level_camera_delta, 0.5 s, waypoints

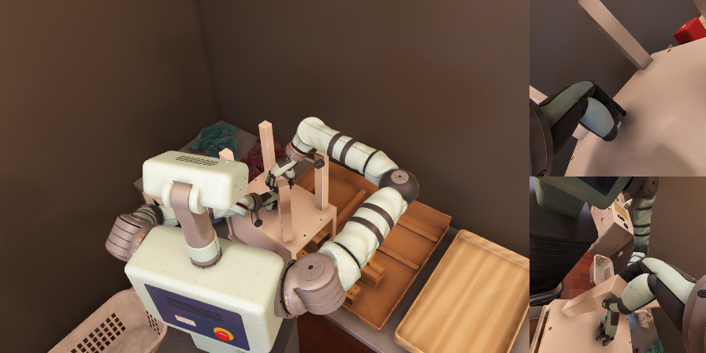R -31 887 874, 0 100 0, -98 0 -22, 28, tips 12 17 105, 17 58 105, 4 59 106. L -51 1130 1022, 33 91 26, -71 42 -57, 0, tips 17 -37 68, 14 -42 105, 5 -36 63. Base. Camera 1373, -6 69 72, 100 9 0

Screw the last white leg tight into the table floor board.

R500501501500500500506t500496500i500503500m500503500 L500509501499500501500t500500500i499497500m500500501 B500500500
